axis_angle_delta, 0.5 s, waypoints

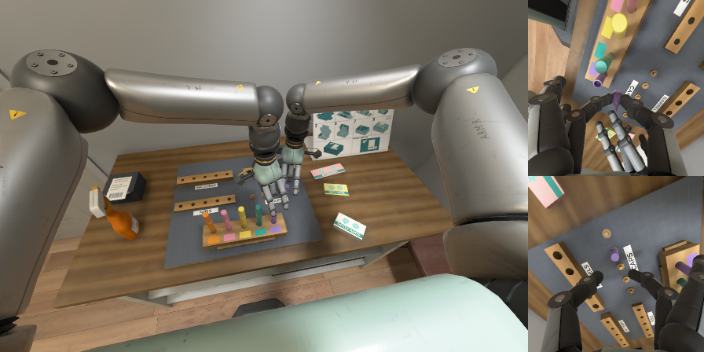R 578 -193 146, -4 2 -100, -95 29 5, 36, tips 0 -28 145, 23 102 129, 0 26 146, -23 102 129. L 472 -83 202, -5 -2 -100, 94 35 -6, 7, tips 0 14 144, 23 -77 145, 0 -10 146, -23 -77 146. Base. Camera 132 -15 713, 62 -11 -78, -17 -98 0

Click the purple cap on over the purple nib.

right position: 0.0 0.1 -6.0; rotation: 0.02 0.02 -1.00 2.9; gripper: 3.6; thumb: 0.0 0.0 0.0; index: 0.0 0.0 0.0; middle: 0.0 0.0 0.0; ring: 0.0 0.1 -0.1
left position: -3.7 -2.6 -2.9; rotation: 0.45 0.87 -0.22 0.2; gripper: 0.0; thumb: 0.0 -1.4 -0.6; index: 0.0 0.0 0.0; middle: 0.0 2.1 -1.1; ring: 0.0 0.0 0.0
base: 0.0 0.0 0.0
